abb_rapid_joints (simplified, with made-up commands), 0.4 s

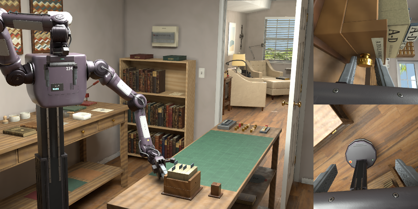R joints 156 21 -124 101 -77 57 157, 430 -111 1416, 0 0 -100, 0 -100 0, 110. L joints 17 50 -81 54 53 17 160, 524 392 910, 95 -26 -19, 13 -22 97, 33. Torso joints 927. Base. Camera 2050 -682 1650, -82 54 -19, 55 84 1
T_ROB_R: MoveAbsJ [155.6,21.3,-124.4,100.6,-77.4,57.2,156.6], v10, fine, tool0;
T_ROB_R: g_MoveTo 110.0;
T_ROB_L: MoveAbsJ [17.2,49.8,-81.1,54.1,52.7,17.5,160.0], v10, fine, tool0;
T_ROB_L: g_MoveTo 33.4;
Set_torso [927.4];
Set_base [0.0,0.0,0.0];

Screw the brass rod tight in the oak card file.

T_ROB_R: MoveAbsJ [155.6,21.3,-124.4,100.7,-77.4,57.2,156.7], v10, fine, tool0;
T_ROB_L: MoveAbsJ [15.0,45.3,-77.6,47.1,56.6,22.2,164.9], v80, fine, tool0;
T_ROB_L: g_MoveTo 0.4;
Set_base [-0.1,0.1,0.0];
